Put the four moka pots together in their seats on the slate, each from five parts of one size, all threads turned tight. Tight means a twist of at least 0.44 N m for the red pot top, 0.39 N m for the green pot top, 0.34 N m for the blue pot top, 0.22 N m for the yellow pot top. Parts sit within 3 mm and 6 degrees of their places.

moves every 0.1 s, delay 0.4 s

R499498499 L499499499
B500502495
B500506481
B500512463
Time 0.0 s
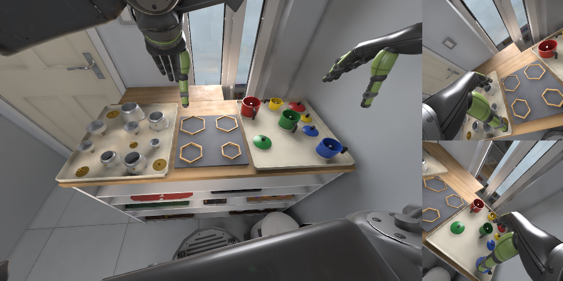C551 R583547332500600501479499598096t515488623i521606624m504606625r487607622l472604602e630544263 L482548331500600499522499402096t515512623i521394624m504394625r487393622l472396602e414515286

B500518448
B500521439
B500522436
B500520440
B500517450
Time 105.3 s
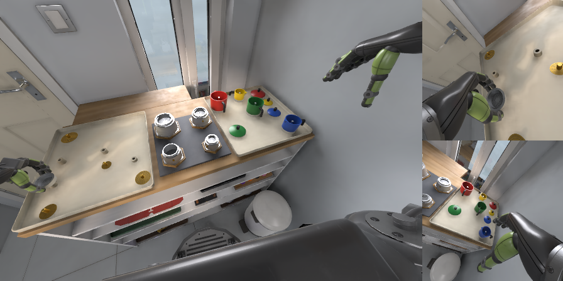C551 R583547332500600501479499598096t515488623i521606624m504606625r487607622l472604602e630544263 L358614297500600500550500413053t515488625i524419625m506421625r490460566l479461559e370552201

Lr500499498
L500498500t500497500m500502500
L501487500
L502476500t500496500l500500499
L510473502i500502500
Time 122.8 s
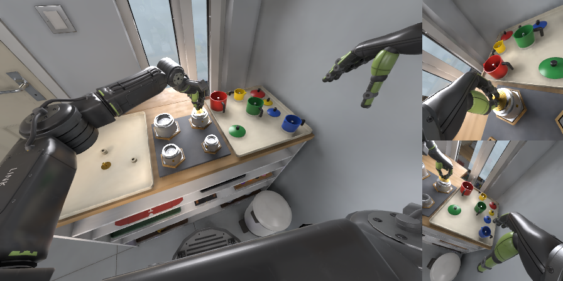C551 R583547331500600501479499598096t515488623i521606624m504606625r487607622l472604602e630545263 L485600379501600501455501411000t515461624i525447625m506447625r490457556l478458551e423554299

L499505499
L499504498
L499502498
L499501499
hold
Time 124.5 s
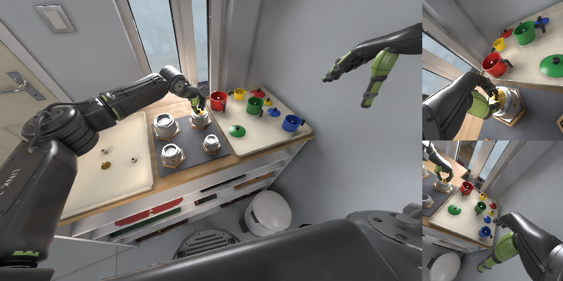C551 R583548331500600501479499598096t515488623i521606624m504606625r487607622l472604602e630545263 L485605379502600502456503410021t515471624i524436625m506435625r490459562l478461557e422555299

L467488478500495499500e465491486
L460495473499491500500l500500501
L457501470499489500500
L457504469499490500500
L456505469499491501500
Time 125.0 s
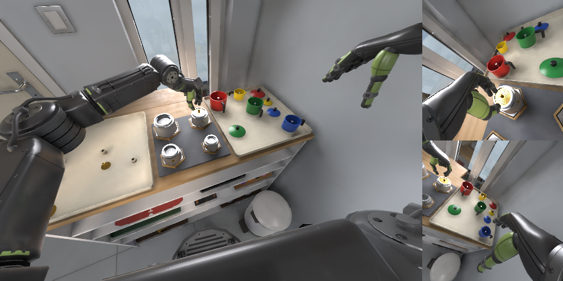C551 R583548331500600501479499598096t515488623i521606624m504606625r487607622l472604602e630545263 L480596376502600503457503410024t515473624i524434625m506434625r490459565l479461559e415551297

L456505470499492501500e465500470
L456506470499492500500e467499468
L456506470499492500500
L456506470499492500500
L456505469499491500500
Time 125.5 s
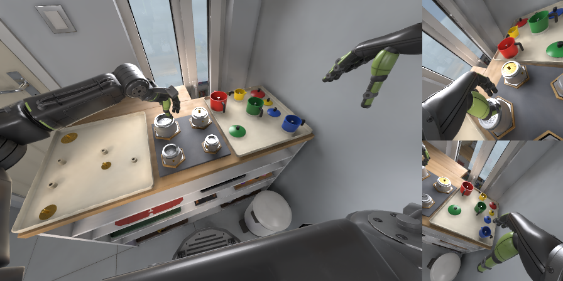C551 R583547331500600501479499598096t515488623i521606624m504606625r487607622l472604602e630545263 L458596361501600503474503404024t515473624i524434625m506434625r490459566l478461560e394550283

L456505469499491500500
L456506470499492500500
L456506470499492500500
L456506470499491500500
L457507470499489500500e488498458
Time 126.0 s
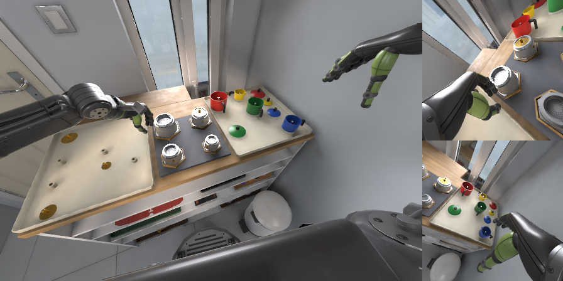C551 R583547331500600501479499598096t515488623i521606624m504606625r487607622l472604602e630545263 L434599345501600502490502401024t515473624i524434625m506434625r490459566l478461560e377552264

L457508471499488501500
L461512474499491501500
L467517477499495500500
L476521484
L485522490
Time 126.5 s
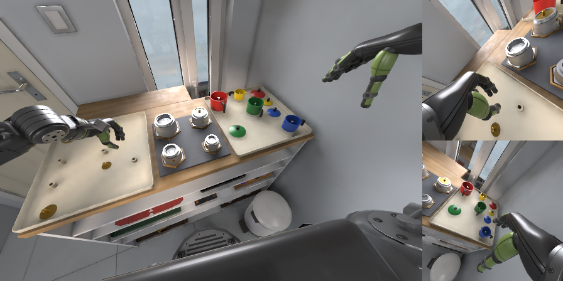C551 R583547332500600501479499598096t515488623i521606624m504606625r487607622l472604602e630545263 L411603328501600501507501400024t515473624i524434625m506434625r490459566l478461560e368553240

L493515496
L498507499
hold
L501500500
hold
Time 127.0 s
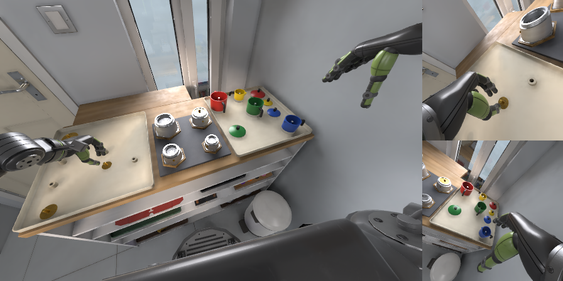C551 R583547332500600501479499598096t515488623i521606624m504606625r487607622l472604602e630545264 L396613318500600500516500401024t515473624i524434625m506434625r490459566l478461560e367554225

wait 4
L501500500
hold
hold
hold
L500507500t500496500i500504500m500504500
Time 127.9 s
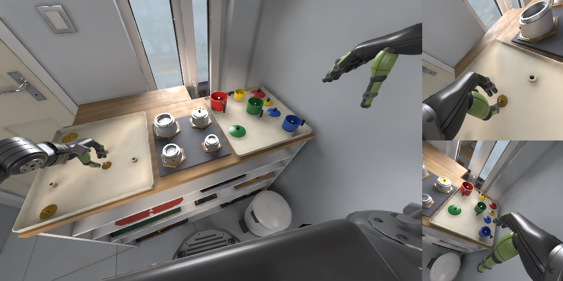C551 R583547332500600501479499598096t515488623i521606624m504606625r487607622l472604602e630545263 L395615318500600500516500401024t515473624i524434625m506434625r490459566l478461560e366554225

L501515500
L501515500i500504500m500504500
L500510499t500497500i500505500m500504500
L500504499t500497500m500504500
L500501499t500497500i500505500m500504500
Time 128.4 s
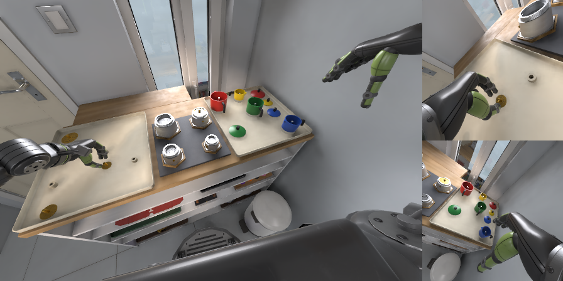C551 R583547332500600501479499598096t515488623i521606624m504606625r487607622l472604602e630545263 L395617318500600500516500401021t515471624i524435625m506435625r490459566l478461560e366555225

Lt500497500i500505500m500504500
Lt500497500i500505500m500504500
Lt500497500i500505500m500504500
Lt500497500i500505500m500504500
Lt500501500m500505500
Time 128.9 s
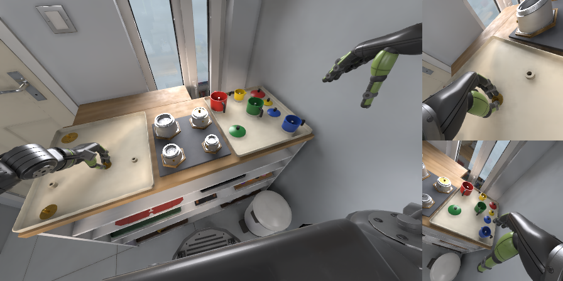C551 R583547332500600501479499598096t515488623i521606624m504606625r487607622l472604602e630545263 L396621318500600500516500401009t515466624i524442625m506442625r490459566l478461560e367556226

Lt500497499i499502499m500501499
Lt500492497i498503498m500502498r500500497l500500498
L500498500t501490497l501500497
L502487500i499503499m500503499r500500497
L506476501m500504498r500500497l501499497
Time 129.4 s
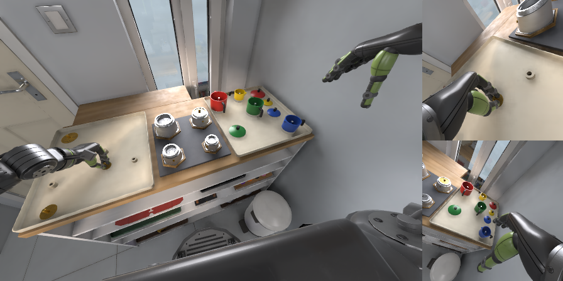C551 R583547332500600501479499598096t515488623i521606624m504606625r487607622l472604602e630545263 L396621318500600500516500401003t515465624i524448626m506447626r490459566l478461560e367556226

L517472503i499505498r500500497
L531473506500501500500r500500497l500500498
L543478508500506500500r500500497l500500498e502495529
L549484510500510500500
L553487511500510500500i499504499r500499497l500499498
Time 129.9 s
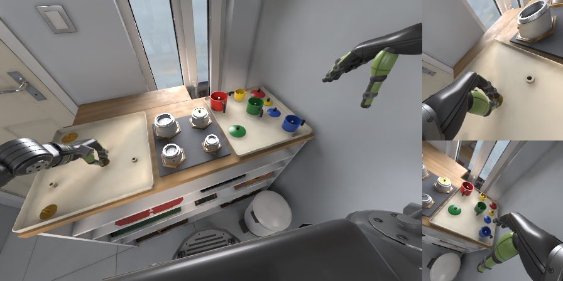C551 R583547332500600501479499598096t515488623i521606624m504606625r487607622l472604602e630545263 L397615318500600500516500401001t515462624i524447626m506446625r490459562l479460556e367555226

L554490511499509499500
L554490511500509499500
L553491511500508500500r499499499l500499498e518495546
L553491511500508500500e522493546
L554491511500508500500e526495545
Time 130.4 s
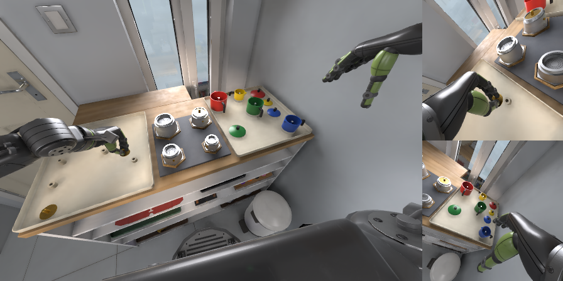C551 R583547332500600501479499598096t515488623i521606624m504606625r487607622l472604602e630545263 L425605325500600500501500400001t515463624i524448626m506446625r490459557l479459553e370553246

L554490510501508499500r500499499e530496543
L554490510501508499500e532495541
L553490510501508500500e536495538
L553490511500508500500e538495536
L553491510500508499500e540495533
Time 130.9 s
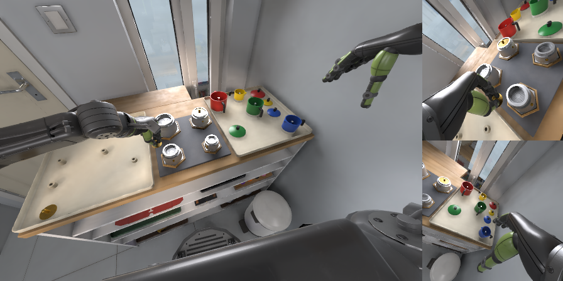C551 R583547332500600501479499598096t515488623i521606624m504606625r487607622l472604602e630545263 L452600331501600500488500401001t515463624i524448626m506446625r490458556l478458551e379551266

L553492510501509499500e540496529
L549497510501509499500e539499524
L544504509501507499500
L531513506
L518518503501501500500
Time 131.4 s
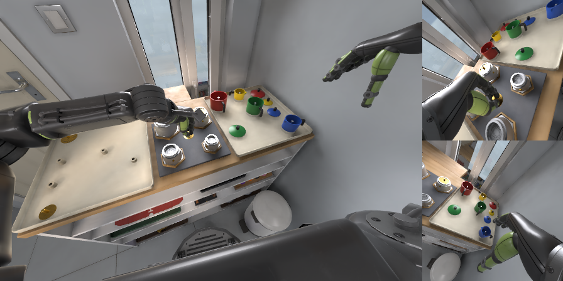C551 R583547331500600501479499598096t515488623i521606624m504606625r487607622l472604602e630544263 L481596337501600500473500404001t515463624i524448626m506446625r490457556l478458551e398548287

L507515500
L501508499
L498504499
L499502499
L499500499
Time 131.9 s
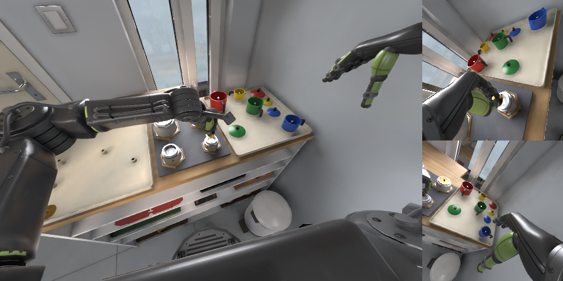C551 R583547331500600501479499598096t515488623i521606624m504606625r487607622l472604602e630545263 L499601341501600500465501406001t515463624i524448626m506446625r490457556l478458551e414551296

hold
hold
hold
hold
hold
L499498498
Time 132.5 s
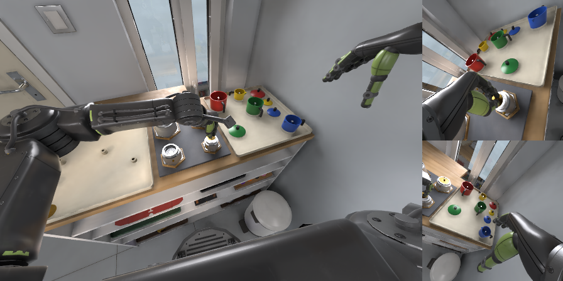C551 R583547331500600501479499598096t515488623i521606624m504606625r487607622l472604602e630545263 L499603341502600501465501406001t515463624i524448626m506446625r490457556l478458551e415553297

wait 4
L499500499
hold
hold
hold
L499501499501500498500
L500504500502500496500
L500505500
L500506499
L499505499
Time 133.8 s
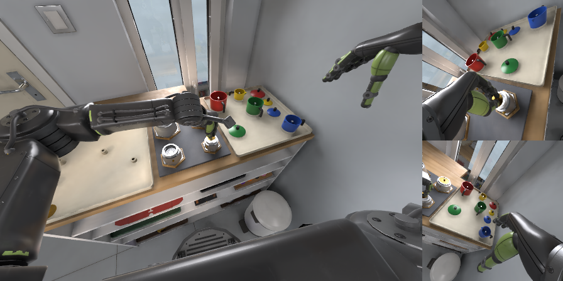C551 R583547331500600501479499598096t515488623i521606624m504606625r487607622l472604602e630545263 L499603341502600501465501406001t515463624i524448626m506446625r490457556l478458551e415553296

L499505499
L499504499
L499503498
Lt500494498
L499500499
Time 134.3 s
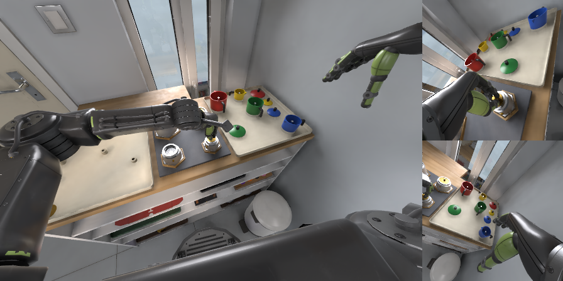C551 R583547331500600501479499598096t515488623i521606624m504606625r487607622l472604602e630545263 L500606342505600502465504406001t515463624i524448626m506446625r490457556l478458551e413556296

hold
hold
Lt501495499i500503499m500503499
L500500499500499500500t500498500i500501500m500501500
Lt500501500i500499500m500499500
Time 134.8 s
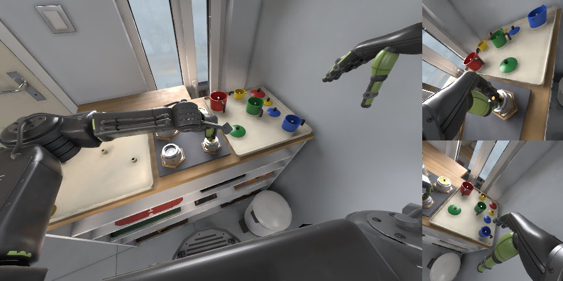C551 R583547331500600501479499598096t515488623i521606624m504606625r487607622l472604602e630545263 L500608341505600503465504406001t515463624i524448626m506446625r490457556l478458551e413557296

L499499498t500503500i500496500m500497500
L499498498t500505500i501492501m500495500
L499495499t500511500i500486500m500488500r500500503l500502504
L499486499t500512500m500490500r500501504l500501503
L496478499t500511500m500494500r500502507l501502506e498485500
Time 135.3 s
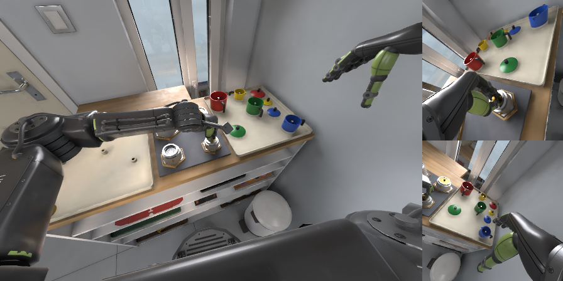C551 R583547331500600501479499598096t515488623i521606624m504606625r487607622l472604602e630545263 L500608341505600502466504406004t515465624i524447626m506445625r490457556l478458551e414557296

L485477499t500501500i499498499r500501504e488484495
L473480501500499500500t500497500r500499504l500500503e479488490
L463487502500494500500i500501500r500500502l500500502e475493487
L457494502500489500500r500500502l500500502e474497485
L452499502500487500500t500499500e472500482
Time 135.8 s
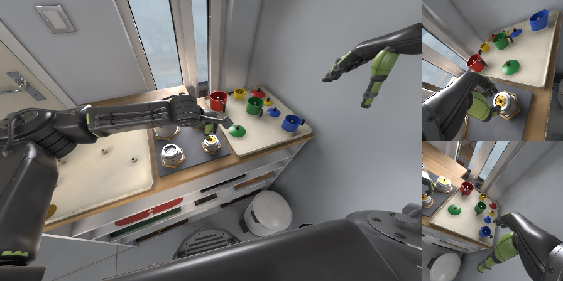C551 R583547331500600501479499598096t515488623i521606624m504606625r487607622l472604602e630545263 L497601342505600503466504406029t515477624i524433625m506434625r490459562l479461556e411552295

L449501503499488500500r500501501e470501479
L447502503499490500500r500501501l501500501e471501477
L447502503499490500500e472501476
L447502503500490501500r500500501e475501475
L447502503500490501500
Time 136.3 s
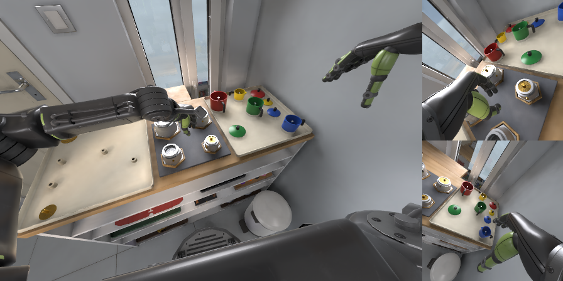C551 R583547331500600501479499598096t515488623i521606624m504606625r487607622l472604602e630545263 L476598343504600503481504402025t515473624i524434625m506434625r490459565l478461559e399551288

L447502503499490500500
L446502504499490500500
L446502504500490500500
L447502503500490501500e485499477
L447502503500490501500e487498479
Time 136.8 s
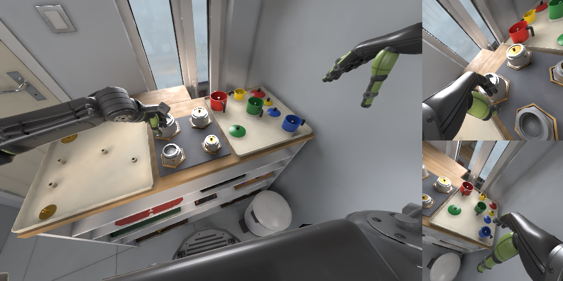C551 R583547331500600501479499598096t515488623i521606624m504606625r487607622l472604602e630545263 L448600345503600503500503400024t515473624i524434625m506434625r490460566l479461560e385551274

L447501504500490500500e489499480
L446502503500490500500
L447502503500490500500
L446502503500490501500
L447502504500490501500
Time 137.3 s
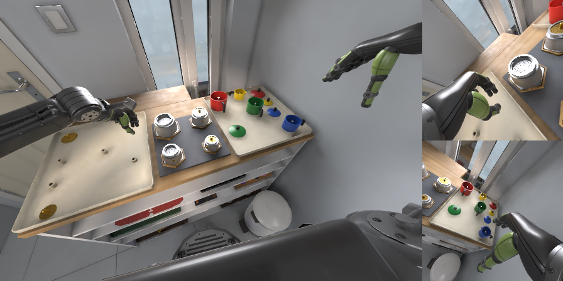C551 R583547332500600501479499598096t515488623i521606624m504606625r487607622l472604602e630545263 L416602347502600502520502402024t515473624i524434625m506434625r490459566l479461560e375552259

L448502504500490500500
L447502503500490500500e498498495
L447501503500490501500
L447501503500490501500
L447502503500490500500
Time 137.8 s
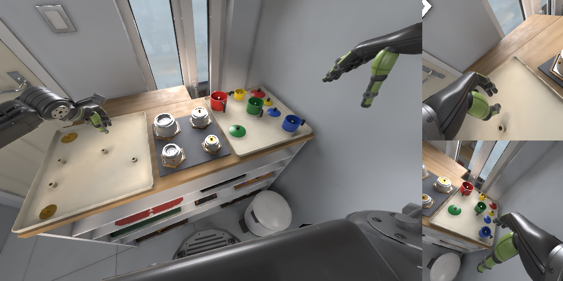C551 R583547332500600501479499598096t515488623i521606624m504606625r487607622l472604602e630545263 L390603349501600502536501407024t515473624i524434625m506434625r490459566l479461560e372553253

L448502504500489500500
L450502503500488501500
L453503503499487501500
L457506503500489501500e508500517
L461511503500494501500
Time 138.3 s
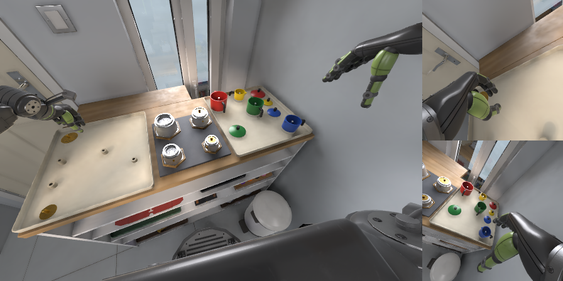C551 R583547332500600501479499598096t515488623i521606624m504606625r487607622l472604602e630545263 L361605351501600501553500415024t515473624i524434625m506434625r490459566l479461560e372554252

L471516502
L483519501501499501500
L492513500
L498506499
hold
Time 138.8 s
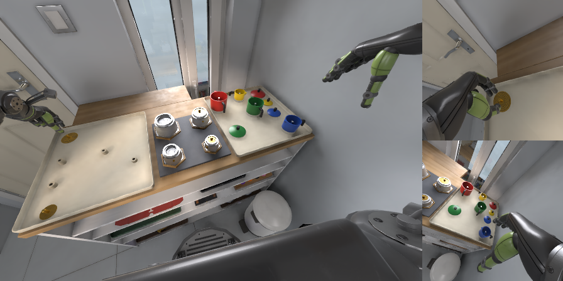C551 R583547331500600501479499598096t515488623i521606624m504606625r487607622l472604602e630545263 L338610353501600499567499426024t515473624i524434625m506434625r490459566l479461560e376555260

hold
hold
hold
hold
L501499499
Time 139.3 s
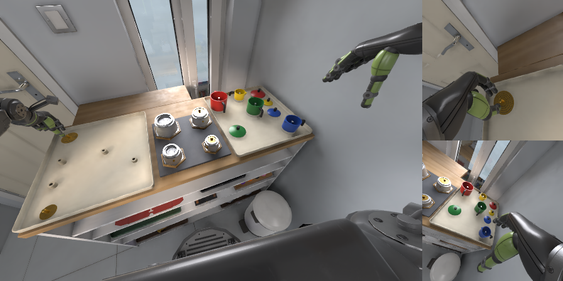C551 R583547331500600501479499598096t515488623i521606624m504606625r487607622l472604602e630545263 L335615353500600500567500426024t515473624i524434625m506434625r490459566l479461560e377558263

hold
L501499499
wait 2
L502507499t500496500i500505500m500504500
L503515499
L503514499i500505500m500504500
L501509499t500497500i500505500m500504500
L501504499500500500500t500497500i500505500m500504500
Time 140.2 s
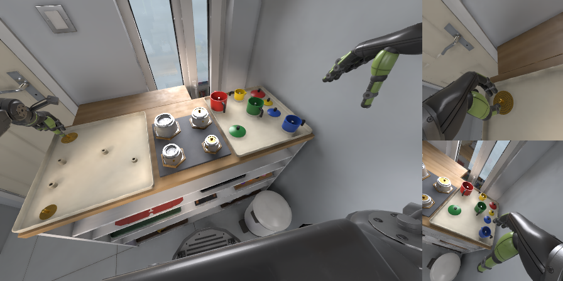C551 R583547331500600501479499598096t515488623i521606624m504606625r487607622l472604602e630545263 L335616353500600500567500426024t515473624i524434625m506434625r490459566l479461560e377558263

Lt500497500i500506500m500504500
Lt500497500i500506500m500505500
Lt499497500i500506499m500504500
Lt499496500i500505499m500505500
L500499499t500496500m500505500
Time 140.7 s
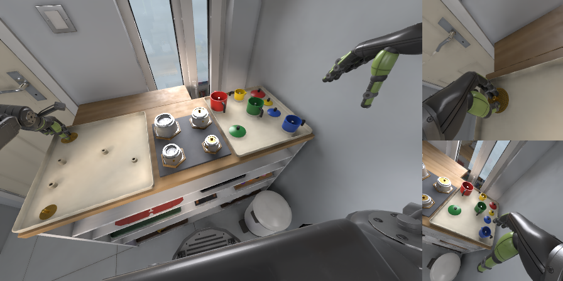C551 R583547331500600501479499598096t515488623i521606624m504606625r487607622l472604602e630545263 L336622353500600500567500426011t515468624i524443626m506441625r490459566l479461560e378561263

Lt500499500i499500500m500501500
Lt501495498i499502499m500502498r500500499l500500499
Lt501492497i499503499m499503498r500500497l500500497
L501498499m499503498
L502489499t500492498i499504499m499504498r500500497
L505479499r500500497l501499498
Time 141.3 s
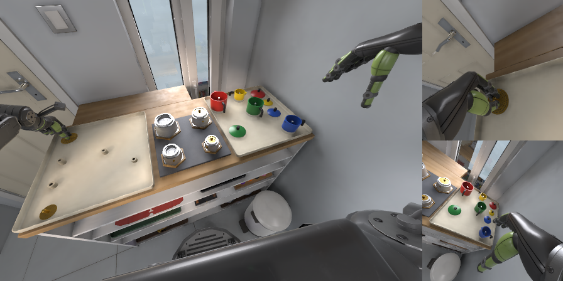C551 R583547331500600501479499598096t515488623i521606624m504606625r487607622l472604602e630545263 L336622353500600500567500426003t515465625i524448625m507446626r490459566l479461560e378561263

L516476500500502500500m500505498l501499498
L529479501500504500500r500500497l501499498
L541483503500507500500r500500497l500500498e494490491
L549486504500510499500e496491493
L553488504500511499500r500499497l500500498e498494496
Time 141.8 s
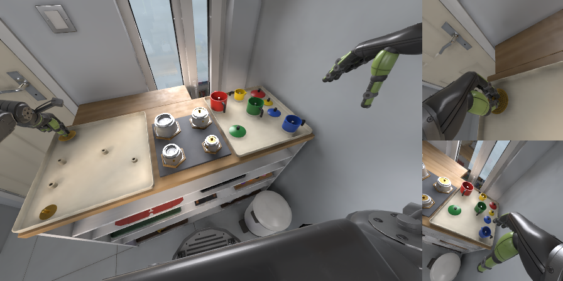C551 R583547331500600501479499598096t515488623i521606624m504606625r487607622l472604602e631545263 L338616353500600500567500426000t515462624i524450625m506446625r490460562l479460556e377559262

L552489503500510500500e499496499
L552489504500509500500e501496503
L552489504500509499500r499499499l500499498e503496506
L552489504500509499500e504496508
L552489504500509499500e505496510
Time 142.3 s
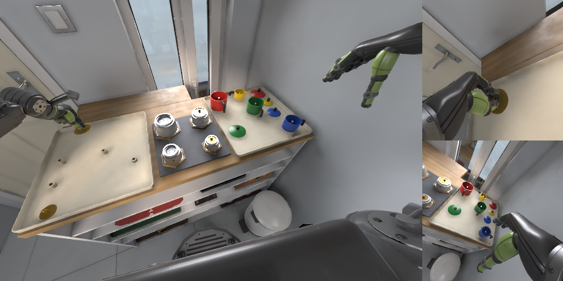C551 R583547331500600501479499598096t515488623i521606624m504606625r487607622l472604602e630545263 L365608356500600501553501415000t515463624i524450625m506446625r490459557l479459553e374554258

L552489504500509499500r500499499e507496513
L551488504500509500500e508496514
L551488504500510500500e510496516
L552489504500510499500e512496518
L552489503500509499500e513495519
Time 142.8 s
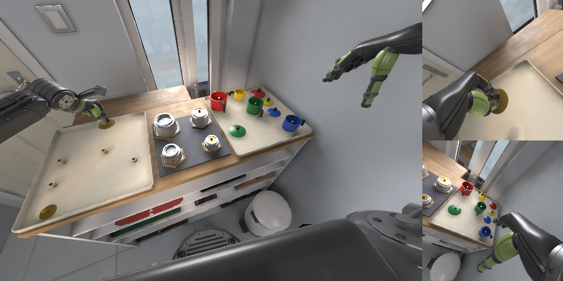C551 R583547331500600501479499598096t515488623i521606624m504606625r487607622l472604602e630545263 L390603359501600501540501408000t515463624i524450625m506446625r490458556l478459551e376552261

L551488504501509500500e515495520
L551488504501509500500e517495521
L550489504500509499500e519495521
L547492503500510499500
L542495503501510500500
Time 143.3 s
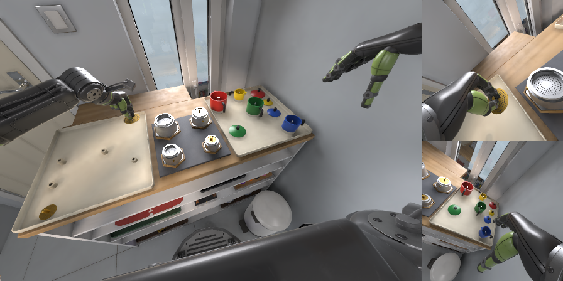C551 R583547331500600501479499598096t515488623i521606624m504606625r487607622l472604602e630545263 L418597362501600501523501403000t515463624i524450625m506446625r490457556l478458551e381550270

L530503502501506500500
L518510501
L508511499
L501508499
L499504499
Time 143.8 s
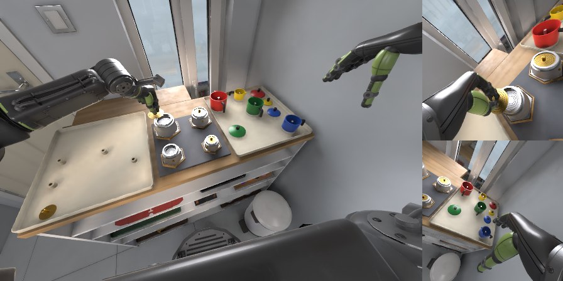C551 R583547331500600501479499598096t515488623i521606624m504606625r487607622l472604602e630545263 L444594365502600502506502400000t515463624i524450625m506446625r490457556l478458551e392548282

L499501499
hold
hold
hold
hold
